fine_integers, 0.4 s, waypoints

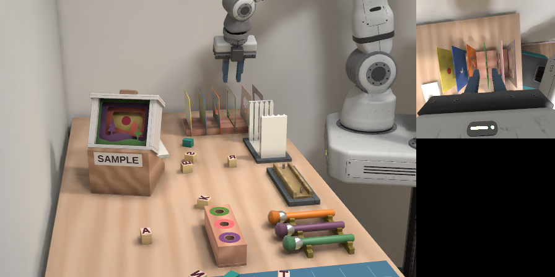R 438 16 955, 11 -32 -94, -95 -30 -1, 26. Camera 249 1658 1364, 15 -93 -34, -99 -15 -1
43772,1601,95514,23504,-17355,4187,2626

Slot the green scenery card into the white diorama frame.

43968,1180,90267,23528,-17170,4097,2626
